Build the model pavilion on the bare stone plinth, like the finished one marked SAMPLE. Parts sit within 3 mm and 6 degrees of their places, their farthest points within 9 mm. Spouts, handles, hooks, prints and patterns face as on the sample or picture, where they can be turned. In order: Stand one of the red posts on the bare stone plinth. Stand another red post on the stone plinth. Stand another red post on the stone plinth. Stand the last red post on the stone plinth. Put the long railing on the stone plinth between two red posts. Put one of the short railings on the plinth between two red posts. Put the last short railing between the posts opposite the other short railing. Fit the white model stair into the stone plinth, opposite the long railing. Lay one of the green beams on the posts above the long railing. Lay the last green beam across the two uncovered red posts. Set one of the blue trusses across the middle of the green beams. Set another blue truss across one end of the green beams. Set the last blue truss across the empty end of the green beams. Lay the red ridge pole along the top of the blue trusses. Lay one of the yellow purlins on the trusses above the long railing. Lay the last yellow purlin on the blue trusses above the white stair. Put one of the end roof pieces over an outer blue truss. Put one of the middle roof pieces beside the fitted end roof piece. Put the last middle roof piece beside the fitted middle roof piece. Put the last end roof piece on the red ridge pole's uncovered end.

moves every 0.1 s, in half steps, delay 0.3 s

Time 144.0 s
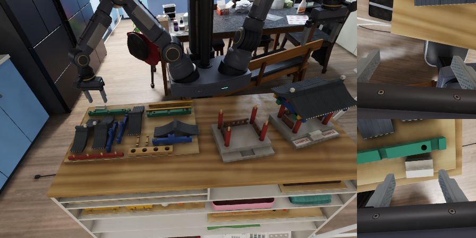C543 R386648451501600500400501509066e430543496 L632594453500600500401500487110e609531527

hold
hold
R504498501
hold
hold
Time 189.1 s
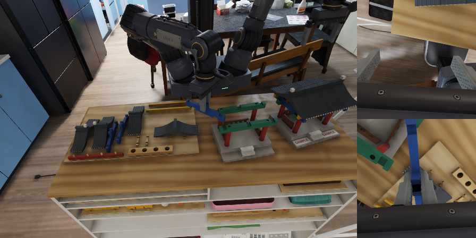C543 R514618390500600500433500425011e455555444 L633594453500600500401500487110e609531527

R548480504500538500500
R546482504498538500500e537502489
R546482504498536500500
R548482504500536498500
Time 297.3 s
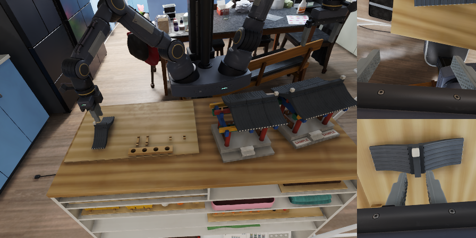C543 R402639409501600500498500600028e428550477 L632594453500600500401500487110e609531527

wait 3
R502498502
R503498503
hold
hold
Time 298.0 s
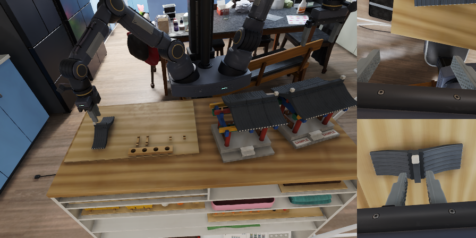C543 R400639410500600500498500600028e427551477 L632594453500600500401500487110e609531527

hold
R502514502
R500530502e486512497
R500542502e483518494
R500544502
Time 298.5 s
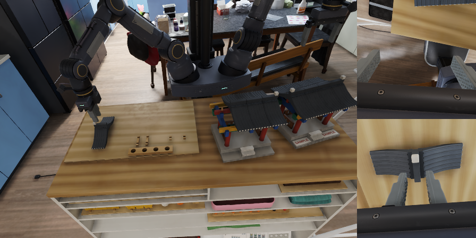C543 R401639410500600500498500600028e427550477 L632594453500600500401500487110e609531527

R502536502
R502520502
R502508502
hold
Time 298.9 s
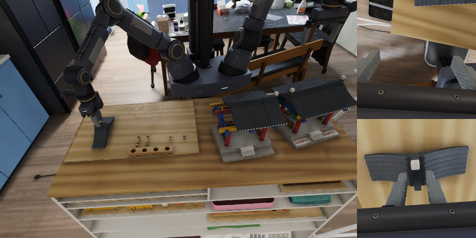C543 R400647410500600500498500600028e424554476 L632594453500600500401500487110e609531527

hold
R500498502500500500472
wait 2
R502498502
hold
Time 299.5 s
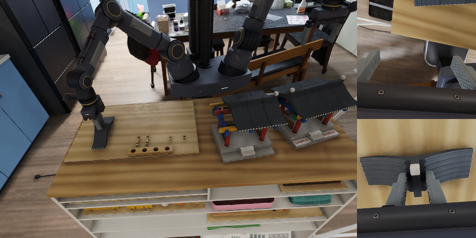C543 R401650410500600500498500600028e424555475 L632594453500600500401500487110e609531527

hold
hold
hold
R503490503
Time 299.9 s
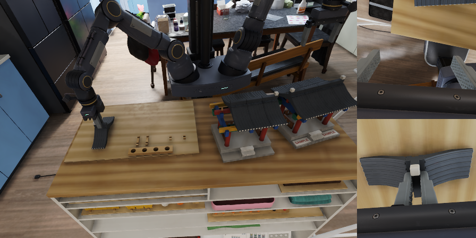C543 R401650410500600500498500600011e424555475 L632594453500600500401500487110e609531527

R508482502
R527470498
R553462493
R578458488
R597460488
R603462487500498500500
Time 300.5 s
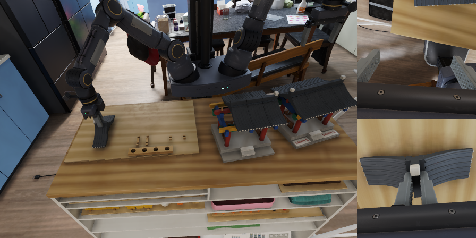C543 R403647409500600500498500600011e425553476 L632594453500600500401500487110e609531527

R603464487500496500500e524480501
R603464485e521486498
R603462485500498500500
R603464485500496500500
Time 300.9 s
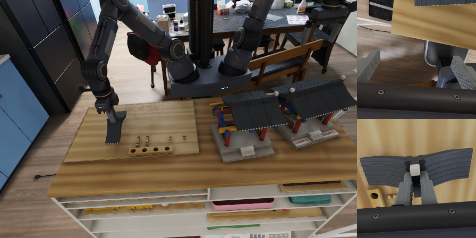C543 R422639406500600500498500600011e433546476 L633594453500600500401500487110e609531527

R601464485
R605464485498496498500
R601464487
R603464487500496500500
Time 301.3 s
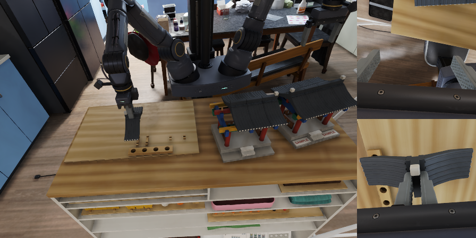C543 R443632402499600500495500600011e438543475 L633594453500600500401500487110e609531527

R601464485e518506465
R604464483500496500500e518510461
R603464485
R603464485498496498500
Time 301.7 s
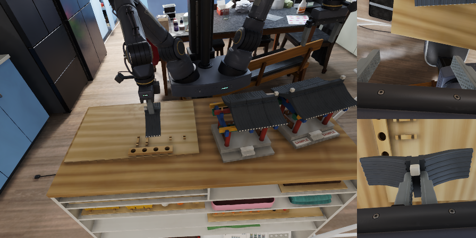C543 R465624399500600500493500600011e443542470 L633594453500600500401500487110e609531527

R603464485
R603464485500496500500
R601464487500496500500
R603464485500496500500e556518448
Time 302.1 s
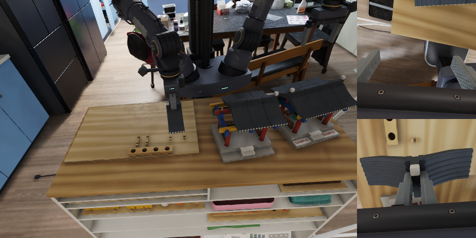C543 R487617395500600500490500600011e448544462 L633594453500600500401500487110e609531527

R599468486e557520451
R588476488e558520459
R576486489
R548500494
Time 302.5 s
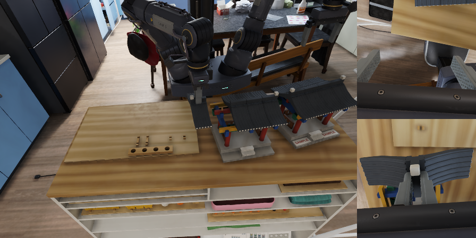C543 R510610392499600500488500599011e459547451 L633594453500600500401500487110e609531527

R525510497
R508514500
R502512502
R498506502
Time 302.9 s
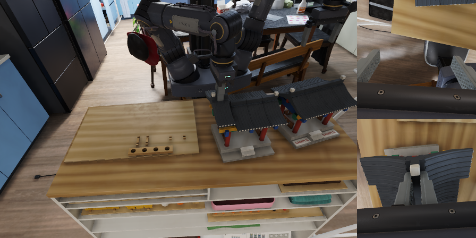C543 R526607389499600500487500599011e470550444 L633594453500600500401500487110e609531528

hold
hold
hold
hold
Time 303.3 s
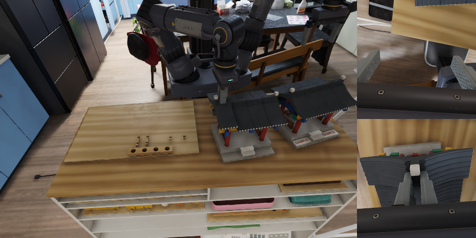C543 R527610389499600500487500599011e471551443 L633594453500600500401500487110e609531528

hold
R495498503
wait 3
R502504502
R503510503
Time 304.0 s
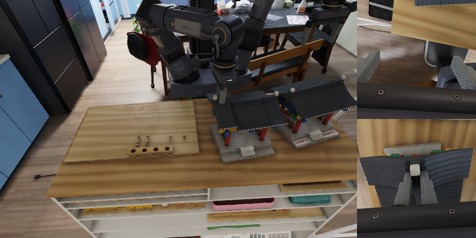C543 R527610389500600500487500599011e471551444 L633594453500600500401500487110e609531527

R505512503
R503510503
R502508502
R500506502
R498506502
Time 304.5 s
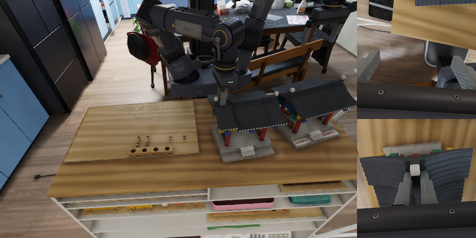C543 R528612389500600500487500599011e471551443 L633594453500600500401500487110e609531527

R498508502
R498508502
R498506502
R498504502
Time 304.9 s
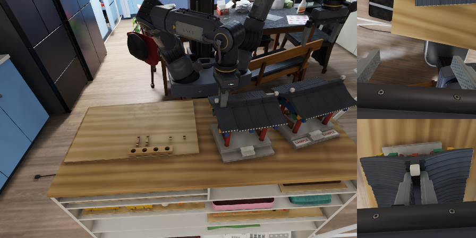C543 R528614389500600500487500599011e471552443 L633594453500600500401500487110e609531527

hold
hold
R498502502500500500510
R498502502500500500509
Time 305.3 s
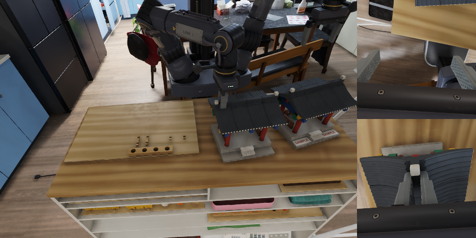C543 R528615389500600500487500599011e471552442 L633594453500600500401500487110e609531527

hold
hold
hold
hold
R500498502
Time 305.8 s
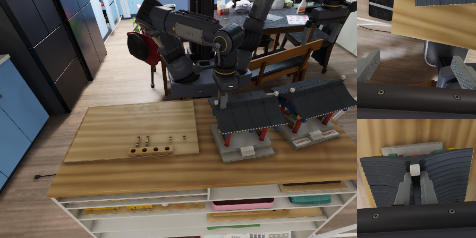C543 R528615389500600500487500599011e471552442 L633594453500600500401500487110e609531527

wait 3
R498488502
R498476502502500500500
R500470502500500500500
R499468504
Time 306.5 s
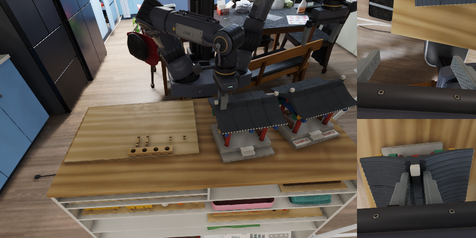C543 R528615389500600500487500599020e471552442 L633594453500600500401500487110e609531527

R493466513
R488464526500500500540
R479464551500500500540e468474534
R471464570500500500540e457468548
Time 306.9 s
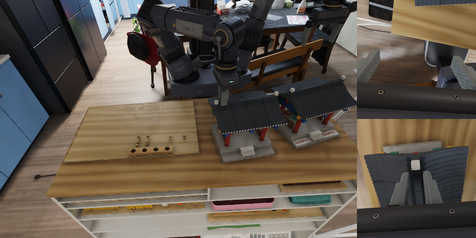C543 R528610389500600500487500599020e472551443 L633594453500600500401500487110e609531527

R468468575500500500540e457466556
R471474570500500500540
R476482554500500500539
R483488541
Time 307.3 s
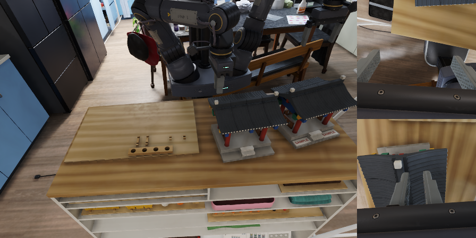C543 R524602398500600500487500599020e466545451 L633594453500600500401500487110e609531527

R488492526
R492494517
hold
hold
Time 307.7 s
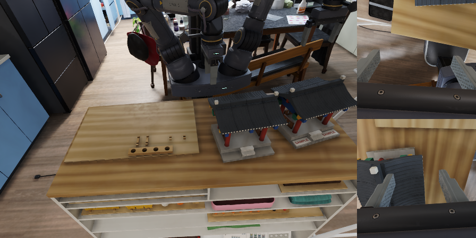C543 R519598410500600500487500599070e460540461 L633594453500600500401500487110e609531527

hold
hold
hold
hold
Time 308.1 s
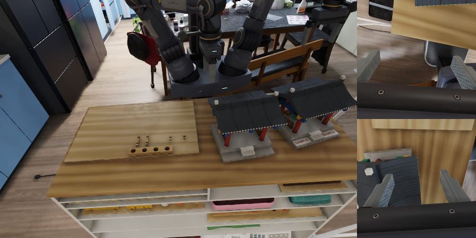C543 R519598412500600500487500599070e459539463 L633594453500600500401500487110e609531527

hold
hold
hold
hold
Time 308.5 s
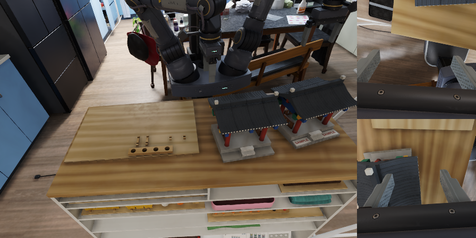C543 R519598412500600500487500599070e459539463 L633594453500600500401500487110e609531527

hold
hold
hold
hold
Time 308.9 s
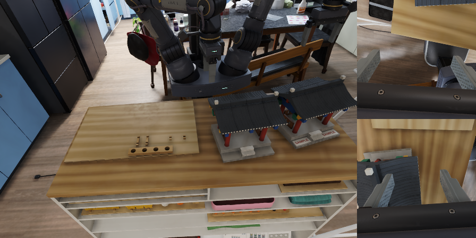C543 R519598412500600500487500599070e459539463 L633594453500600500401500487110e609531527

done
